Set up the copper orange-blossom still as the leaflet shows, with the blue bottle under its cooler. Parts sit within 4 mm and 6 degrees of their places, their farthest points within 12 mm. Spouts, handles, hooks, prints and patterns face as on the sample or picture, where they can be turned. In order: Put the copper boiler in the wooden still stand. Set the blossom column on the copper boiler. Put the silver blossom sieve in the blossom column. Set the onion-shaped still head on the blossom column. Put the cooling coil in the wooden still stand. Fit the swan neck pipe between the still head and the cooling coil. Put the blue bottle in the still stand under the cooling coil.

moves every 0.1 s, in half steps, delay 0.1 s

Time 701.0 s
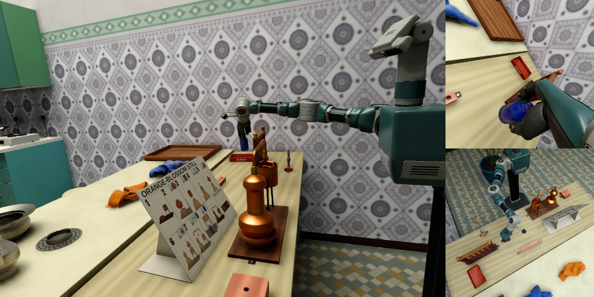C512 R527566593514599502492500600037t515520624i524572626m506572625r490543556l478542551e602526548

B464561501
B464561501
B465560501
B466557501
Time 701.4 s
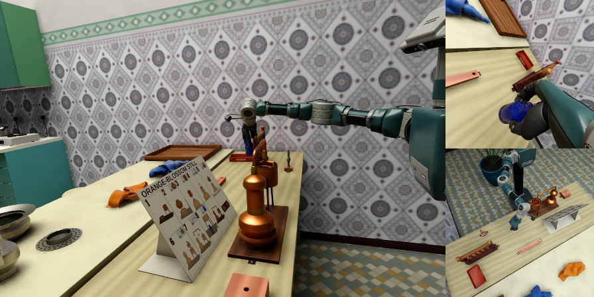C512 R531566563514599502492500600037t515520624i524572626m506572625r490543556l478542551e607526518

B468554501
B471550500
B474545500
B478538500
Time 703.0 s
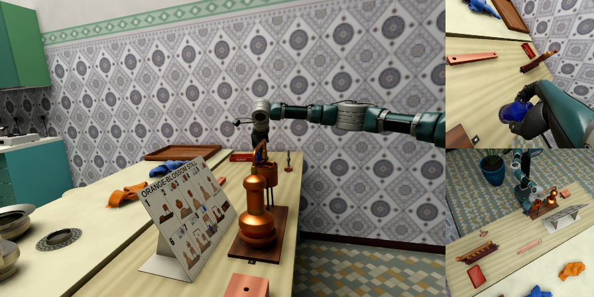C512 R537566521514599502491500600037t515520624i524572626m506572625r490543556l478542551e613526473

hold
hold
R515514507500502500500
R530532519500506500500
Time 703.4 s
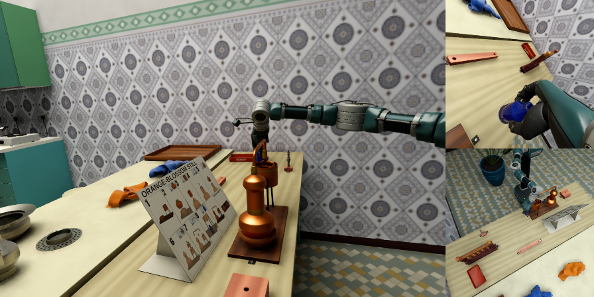C512 R537566521514599502491500600037t516520624i524572626m506572625r490543556l478542551e613526473

R545552534500510502500
R554566541498512502500
R560574545498514502500
R562574544500514500500
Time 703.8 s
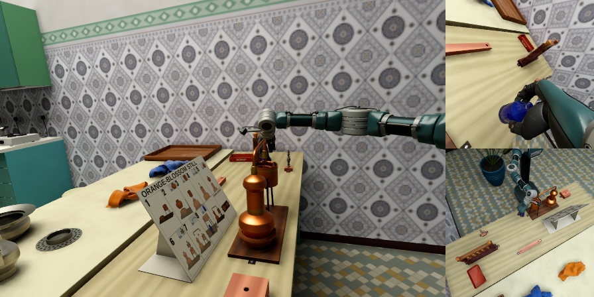C512 R547578529514599500499500600037t516520624i524572626m505572625r490543556l478542551e620531477

R563574546500512500500
R560572544500512502500
R556568543500512502500e523526510
R550562535498512500500e512522503
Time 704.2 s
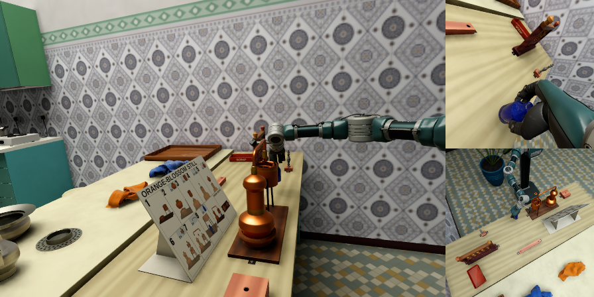C512 R559595539513599498508501600037t516520624i524572626m505572625r490543556l478542551e628539482

R534548523t501520495e504520500
R517536508
R506518499
hold
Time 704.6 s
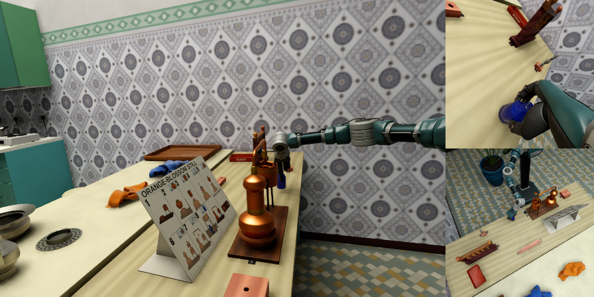C512 R565605544513599497513502599037t516520624i524572626m505572625r490543556l478542551e631543483

hold
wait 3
R500496498
hold
hold
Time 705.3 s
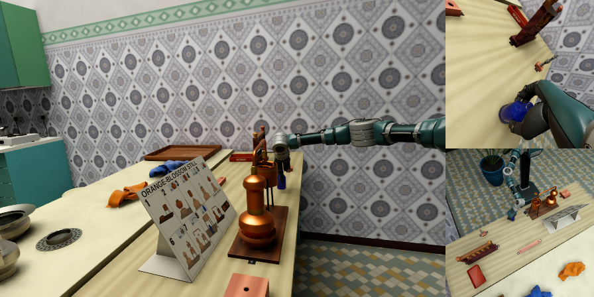C512 R565605544513599497513502599037t516520624i524572626m505572625r490543556l478542551e631543482

Rt500520495i499489497
hold
hold
R502508496502502500500
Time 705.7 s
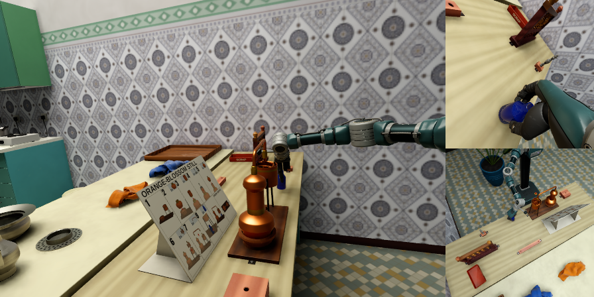C512 R565605544513599497512502599037t514520624i524571625m505572625r490543556l478542551e631543482

R502520496
R502524496502500500500
R502518498
hold
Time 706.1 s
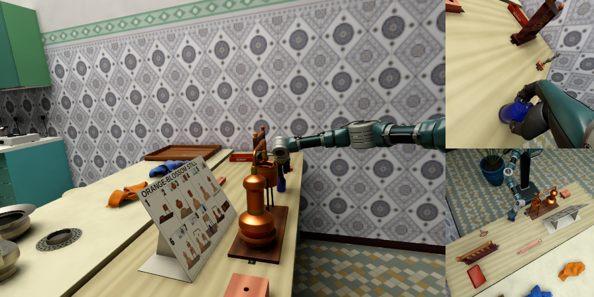C512 R565609544513599498513500599036t514520624i524571625m505572625r490543556l478542551e630545482

hold
Rt502516497i498492498m501493498
Rt501505499i499497499m500498499
R504498498t500499500i500501500m500501500
R504498498500500502500t500499500
R504496496501500506500t500499500i500502500m500502500
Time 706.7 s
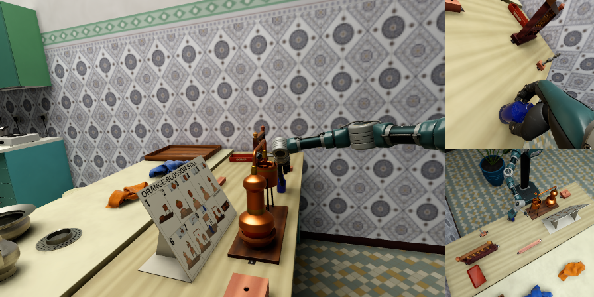C512 R565609544513599498513500599039t514518624i524572625m506573625r490543556l478542551e630545482

R504498496501500510500t500498500i500502500m500503500
R504498498504500518500t500495500i500506500m500507500r500499501l500499501
R506500497505500528500t501492500i500509500m500509500r500499502l500500503
R508500497505500532500t501494500r500498506l500499503
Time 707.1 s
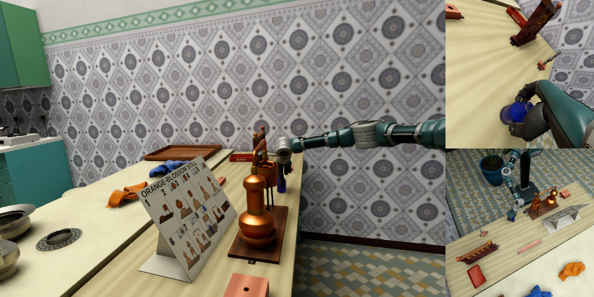C512 R565609544503600500513500599047t514515624i524576625m506578625r490542556l478542551e635545484

R510500497505500534500t501497500r500499504l501498506
R508500495505500536500m501501500r500497504
R508500495505500536500r500498503l500500503
R506502497503500534500r500499503l500500502
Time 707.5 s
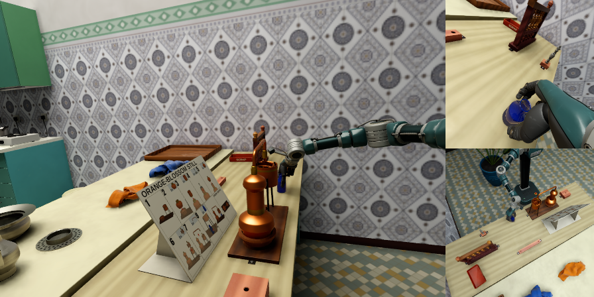C512 R566610544475597504513499599057t515510624i524583625m506583625r490539562l478540557e652546488

R506502497503500534500i499500500r500500502e545496506
R506504497505500534500r500500502
R508504497505500536500r500500502l501500501
R508508497505500536500
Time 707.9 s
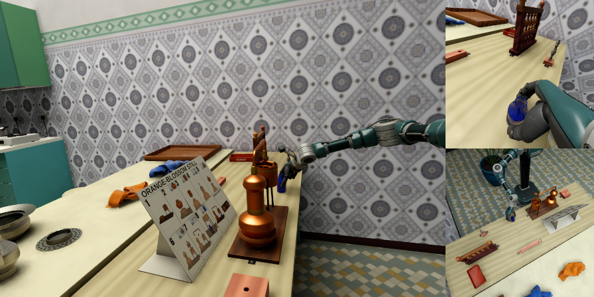C512 R566610544455589507513499599057t515510624i523583625m507583625r490539565l478540559e660546489

R508510497505500534500r500501501l500499501
R506514497505500534500
R506516497505500532500
R506514497504500524500
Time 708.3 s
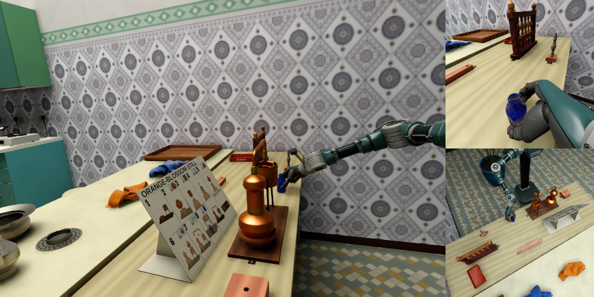C512 R566613544434575510513498599057t515510624i523583625m507583625r490540566l478539560e667548489

R504510498502500516500
R502504498501500510500
hold
hold
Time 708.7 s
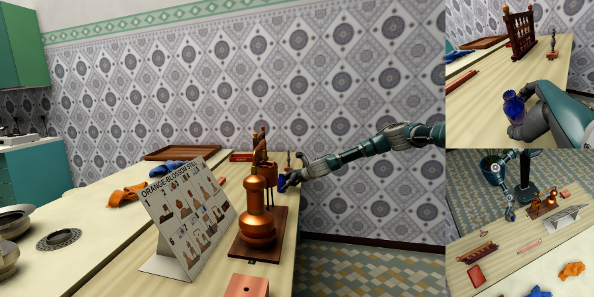C512 R566615544427567511513499599057t515510624i523583625m507583625r490540566l478539560e670550488

hold
Rt500505500i500495500m500495500
hold
Rt500505500i500495500m500495500
Rt500504500i500496500m500495500
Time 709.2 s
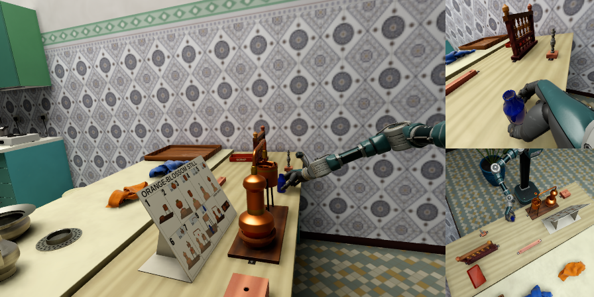C512 R566615544427567511513498599049t515514624i523578625m507579625r490540566l478539560e670550488

Rt500504500i500495500m500495500
Rt500504500m500495500
Rt500504500i500496500m500495500
Rt500499500i500496500m500495500
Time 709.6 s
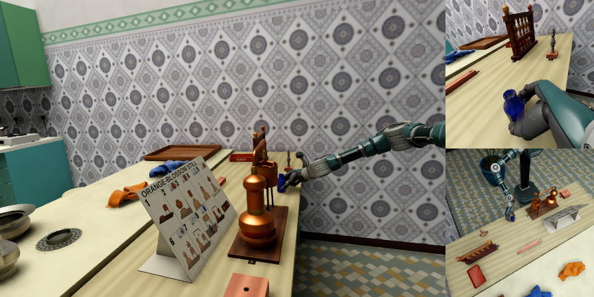C512 R566615544427567511513498599041t515518624i523574625m507574625r490540566l478539560e670550488

Rt501506499i500498500m500497499l501500499
Rt501515497i500495499m499495498r500500497l501501497
Rt502523495i499493498m499493497
Rt501521496
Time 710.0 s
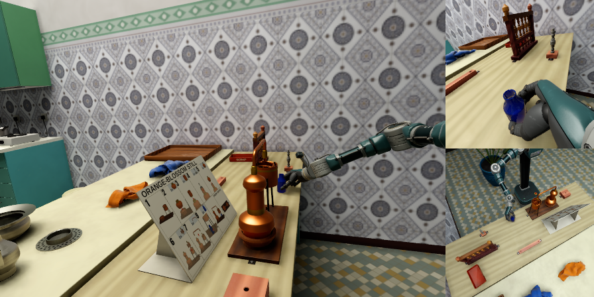C512 R566615544427567511513498599039t515519624i524572625m506572625r490540564l479539558e670550488

R502490498t501520496i499490498m500489497r500500497l501500498
R502476498l500500498
R500458498r500500497l500500498
R500446496r500500497l500500498
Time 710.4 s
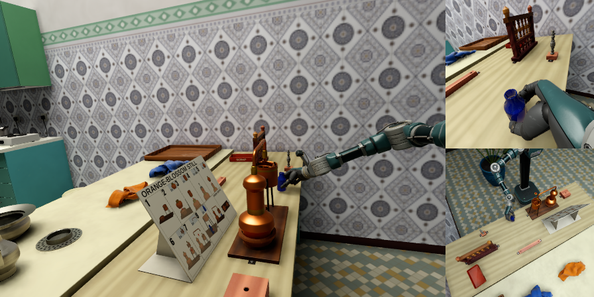C512 R566612544427567511513499599038t515520624i524572625m506572625r491540561l479540555e670549488

R502446498
R502456498r500501497l500501498
R502474496
R502488498
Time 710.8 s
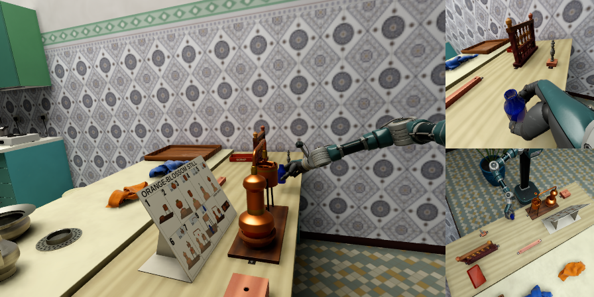C512 R566602544427567511513498599038t515520624i524572625m506572625r491540558l479540553e673546488

Rr499501499l500501498
hold
hold
Rr500501499 B499503500
B494513500
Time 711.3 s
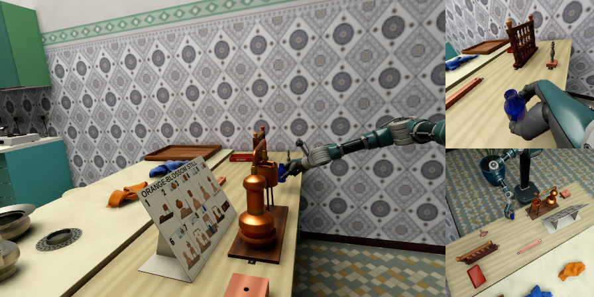C512 R566601544427567511513498599038t515520624i524572625m506572625r490541557l478541551e673545488

B488527500
B481541501
B477550501
R499496494 B475554501
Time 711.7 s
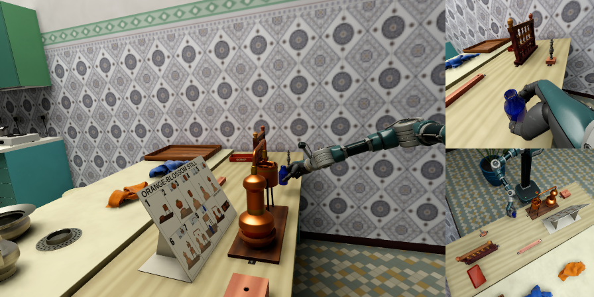C512 R567602534427567511513499599038t515520624i524572625m506572625r490542556l478541551e674545478

B476553501
B478548501
B483539501
B488526500
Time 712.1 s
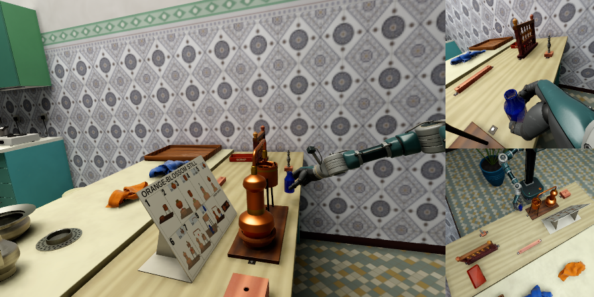C512 R567601508427567510513498599038t515520624i524572625m506572625r490542556l478541551e675545453

B495512500
hold
hold
hold
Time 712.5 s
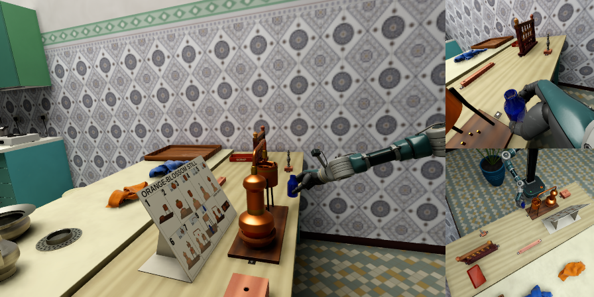C512 R568602500427567510513499599038t515520624i524572625m506572625r490542556l478541551e675546445

hold
hold
hold
hold
